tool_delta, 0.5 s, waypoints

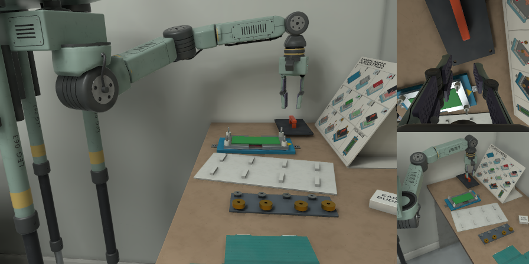R 298 226 1036, -1 100 -1, 91 0 -42, 32. Base. Camera 339, -1 29 96, 100 4 0

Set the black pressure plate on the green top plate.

R566496534500502463500 B500500500
